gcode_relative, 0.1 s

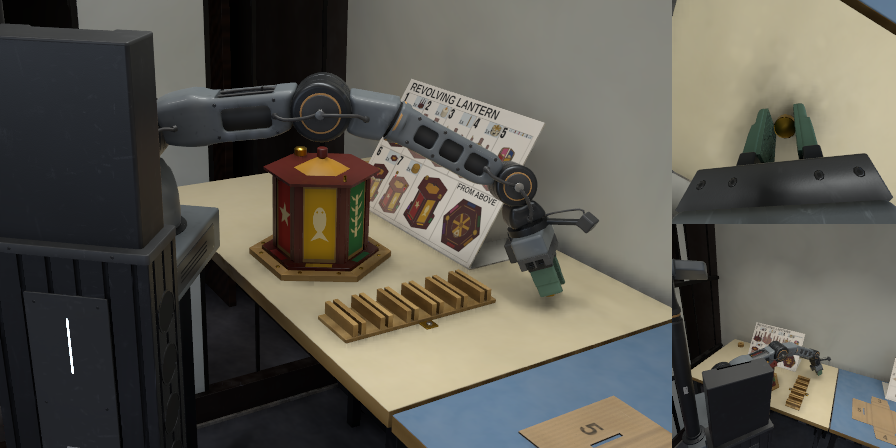R 121 -704 837, -8 -44 -90, -98 20 -1, 24. Base. Camera -1200 -533 1449, 92 14 -37, 16 -99 2

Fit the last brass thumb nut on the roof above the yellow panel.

G91 G1 X1.4 Y7.9 Z15.0 A-0.1 B0.0 C7.0 S18.5
